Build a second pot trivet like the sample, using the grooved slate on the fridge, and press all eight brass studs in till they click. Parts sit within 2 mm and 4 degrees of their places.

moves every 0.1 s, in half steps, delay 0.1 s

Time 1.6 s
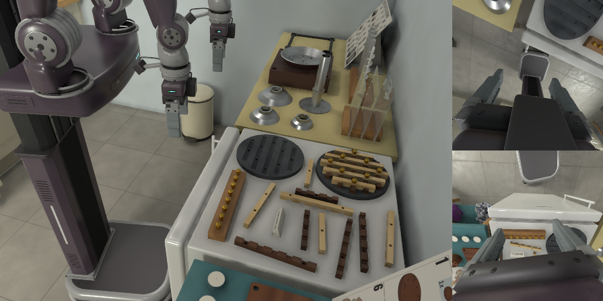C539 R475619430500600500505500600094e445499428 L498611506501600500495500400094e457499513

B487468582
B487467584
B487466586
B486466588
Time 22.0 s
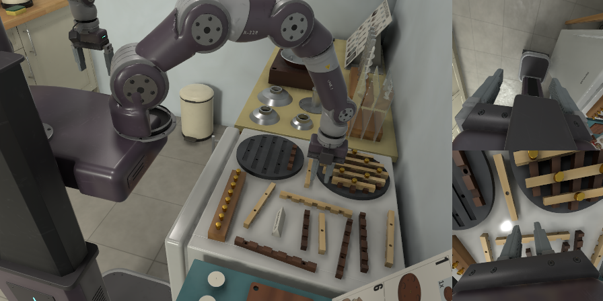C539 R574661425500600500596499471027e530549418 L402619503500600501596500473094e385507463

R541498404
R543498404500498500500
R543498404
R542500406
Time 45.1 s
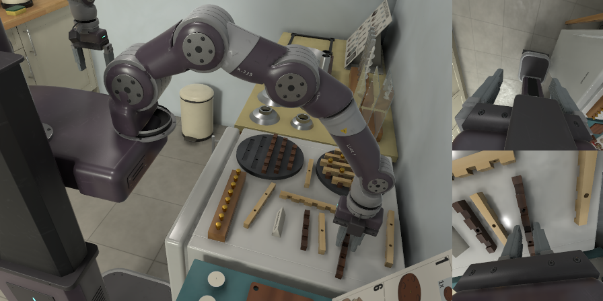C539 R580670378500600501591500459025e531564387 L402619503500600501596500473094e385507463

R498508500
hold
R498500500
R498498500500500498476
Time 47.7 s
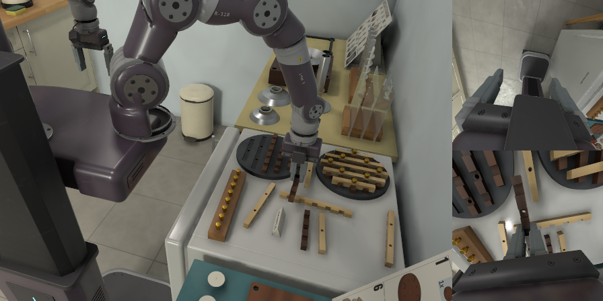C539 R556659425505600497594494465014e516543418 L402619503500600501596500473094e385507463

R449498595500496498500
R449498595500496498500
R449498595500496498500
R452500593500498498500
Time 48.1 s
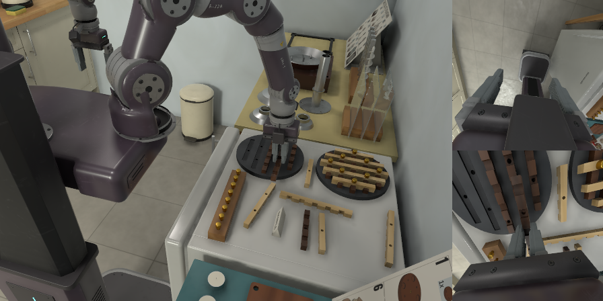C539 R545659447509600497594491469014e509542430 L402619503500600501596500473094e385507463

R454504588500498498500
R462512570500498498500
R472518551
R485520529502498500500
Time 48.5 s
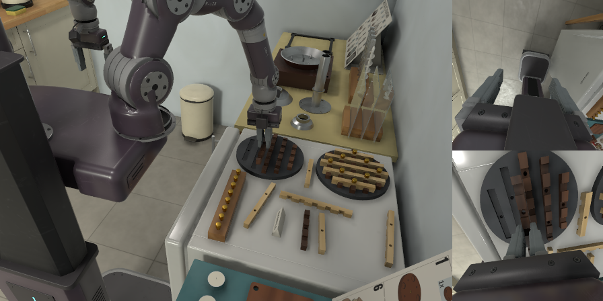C539 R536660465510599496595489470014e502545441 L402619503500600501596500473094e385507463

R493518511
hold
hold
hold
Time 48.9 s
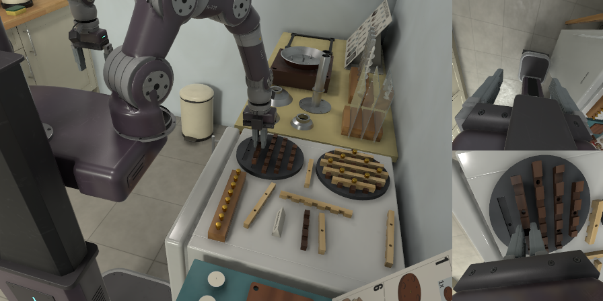C539 R534664469510599497595489471014e502548444 L402619503500600501596500473094e385507463

hold
R500506500
R500514500498500498500
R498518500
R498518500
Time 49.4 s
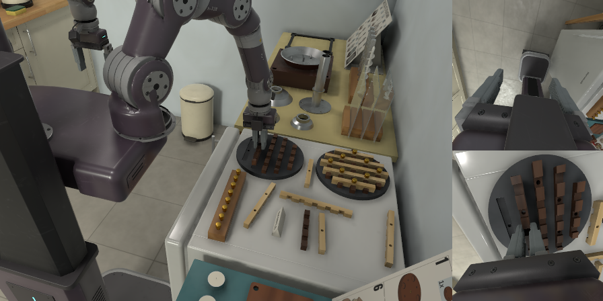C539 R534665469511599496595489471014e502550444 L402619503500600501596500473094e385507463

R498514500
R496508500
R494502499
R494502499500500502500
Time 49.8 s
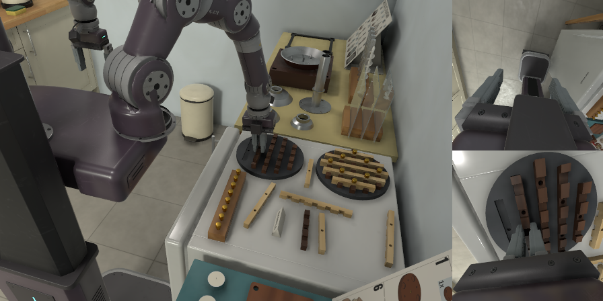C539 R534669469511599496595488471014e502552445 L402619503500600501596500473094e385507463

R496500500502500504500
R498500502503500506500
R500500502503500506500
R500500504504500504500
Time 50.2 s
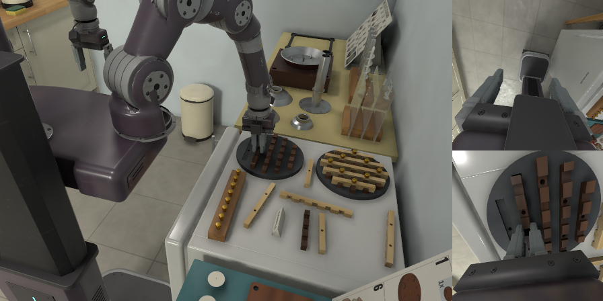C539 R534669469508600496595491471014e503553445 L402619503500600501596500473094e385507463

R502500504504500504500
R501500506504500504500
R500500502504500504500
R500502500504500502500
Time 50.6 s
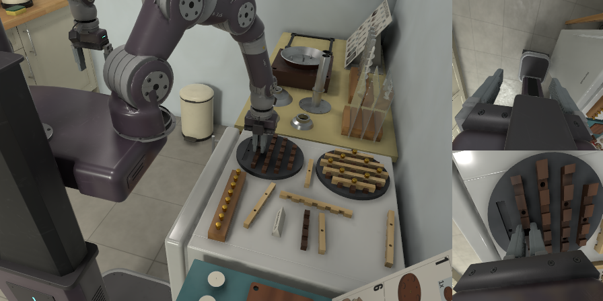C539 R534669470504600498595495471014e505553445 L402619503500600501596500473094e385507463

R500502500504500502500
R500502500504500502500
hold
hold
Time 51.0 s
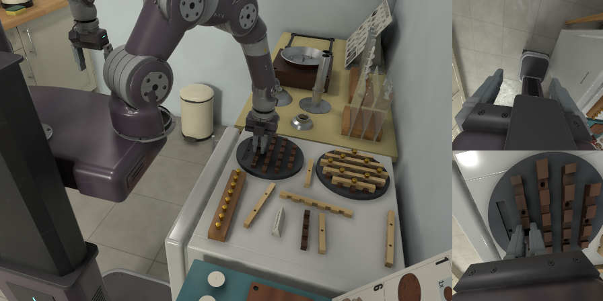C539 R534670470501600501596499471014e506554444 L402619503500600501596500473094e385507463

hold
R498498498500500500500
hold
hold
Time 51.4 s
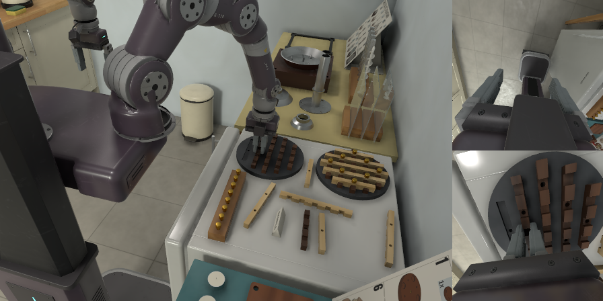C539 R534670470501600501596499471014e506554444 L402619503500600501596500473094e385507463

hold
hold
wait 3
R498498500500500500511
hold
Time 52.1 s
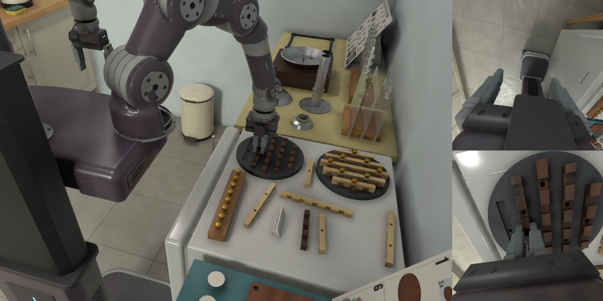C539 R534670470501600501596499471014e506553444 L402619503500600501596500473094e385507463

hold
hold
R498494498
R498486498
R500476496
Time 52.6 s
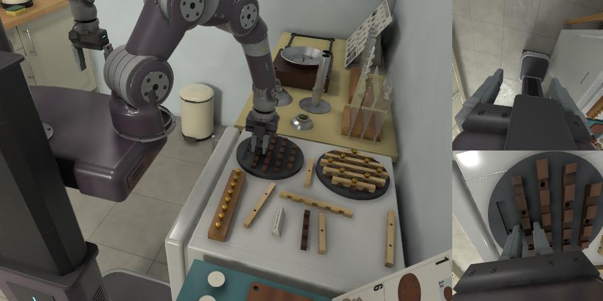C539 R534670470501600501596499471025e506553444 L402619503500600501596500473094e385507463

R504466486
R507460471
R514466445500498500500
R521478422
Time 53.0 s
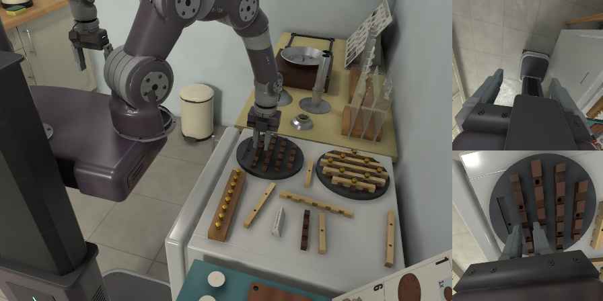C539 R535664467501600501596499471025e506548441 L402619503500600501596500473094e385507463

R526488406
R529496399498498500500
R528498394
R528498394498498500500
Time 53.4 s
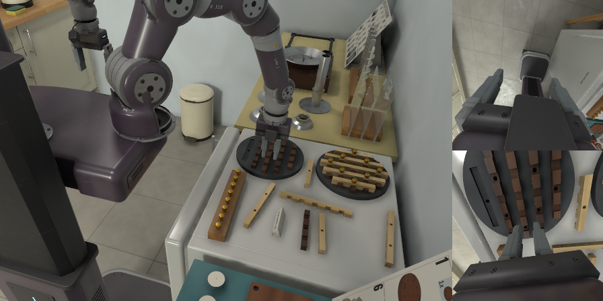C539 R540661452501600501596499472025e510543431 L402619503500600501596500473094e385507463

R529498397
R527500396498498500500
R530500395
R530498395498498500500
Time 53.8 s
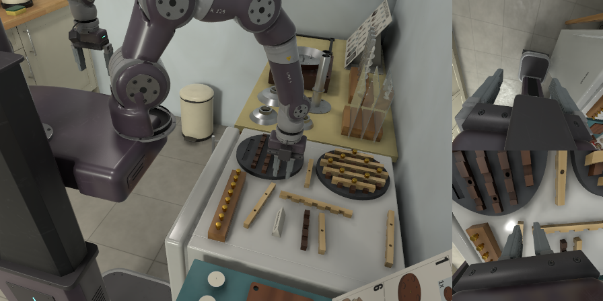C539 R547661428501600501596500473025e514542418 L402619503500600501596500473094e385507463

R530498395
R527500396498498500500
R527504400
R524508410498498500500
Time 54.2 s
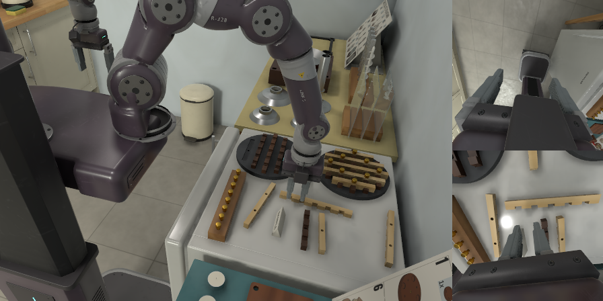C539 R553661409500600501597500474025e518543404 L402619503500600501596500473094e385507463

R520518430
R513526451
R507528475
R501520492
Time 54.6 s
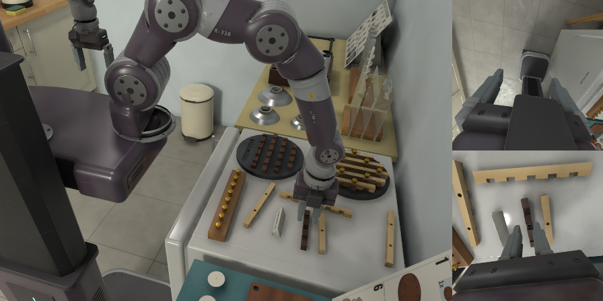C539 R558665392500600501597500475025e522548395 L402619503500600501596500473094e385507463

R498510500
R498502500
hold
hold
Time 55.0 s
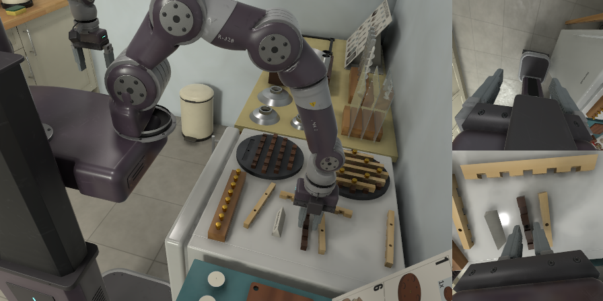C539 R558668391500600500597500475025e523551395 L402619503500600501596500473094e385507463

R498504498
R496508498
R496514498
R496516500
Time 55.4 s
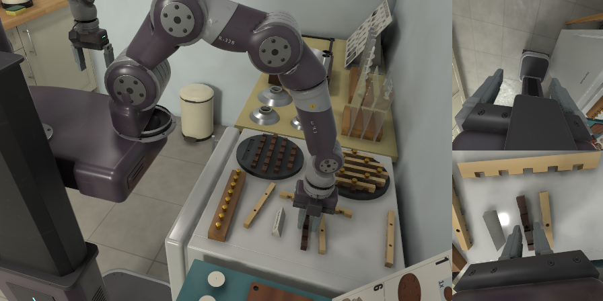C539 R558669391500600500597500475025e523551394 L402619503500600501596500473094e385507463

R496514500
R498510500
R498504500
R498500500
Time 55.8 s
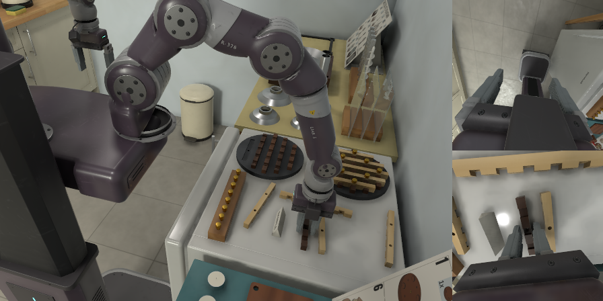C539 R558672391500600500597500475025e524554394 L402619503500600501596500473094e385507463

hold
R498498500500500500476
hold
hold
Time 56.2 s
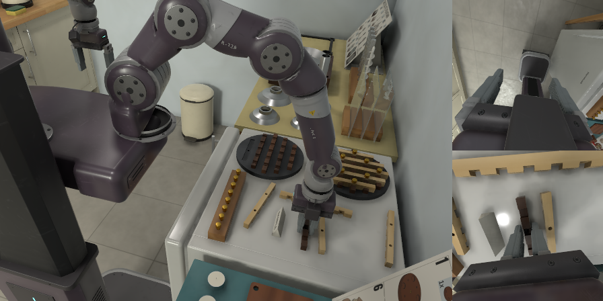C539 R558672391500600500597500475013e524554394 L402619503500600501596500473094e385507463

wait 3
R498486498
R498472500
R497454506
R492442515
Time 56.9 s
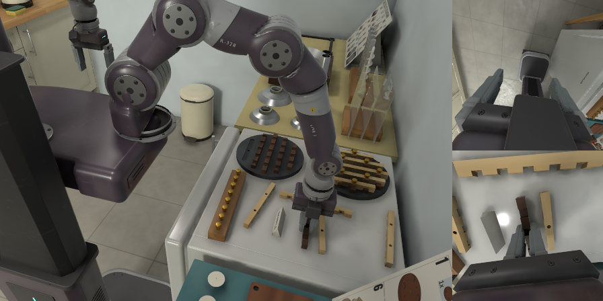C539 R558671390500600500597500475014e523552394 L402619503500600501596500473094e385507463

R482446536500500500500
R473458559498500498500
R465478583
R459490598498502498500e475484564
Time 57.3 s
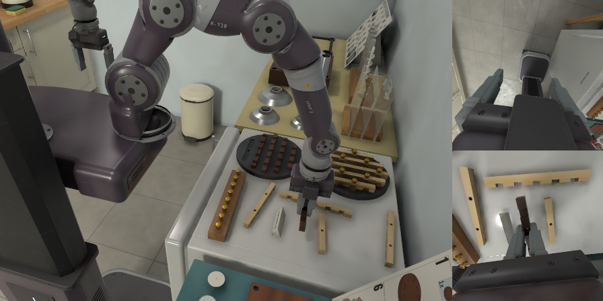C539 R555660398502600499597498475014e519543400 L402619503500600501596500473094e385507463

R456498606e472490567
R454498608500502496500e470494569
R454500608500502496500e470494569
R452500607498502496500e466500569 Le500498500
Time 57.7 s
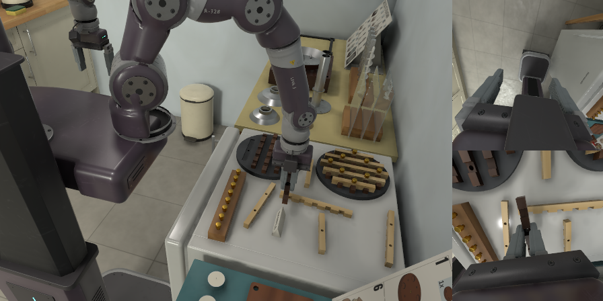C539 R547659419504600497596495474014e513540413 L402619503500600501596500473094e385507463

R454498608
R454498608500500498500
R454500608500502498500
R454500606500502496500
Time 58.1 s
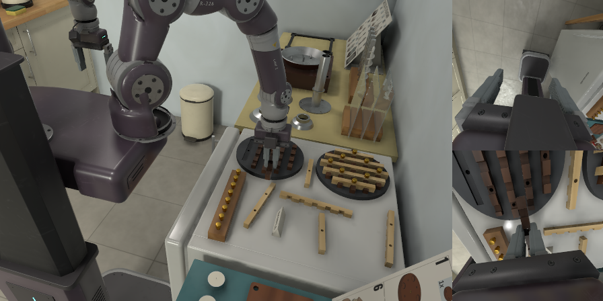C539 R538659441507600496596492473014e505540427 L402619503500600501596500473094e385507463

R454502604500502496500
R457504598
R465512583500500498500
R473518561500500498500
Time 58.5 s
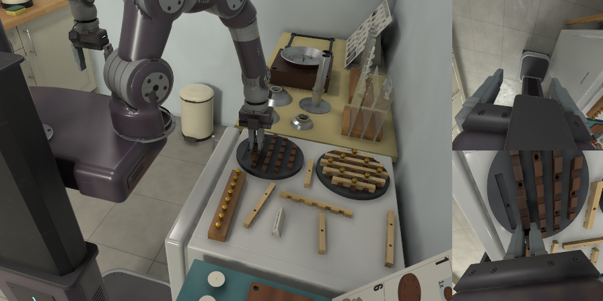C539 R530659460509599495595490472014e498543440 L402619503500600501596500473094e385507463

R484522534
R493518513
R498510502
hold
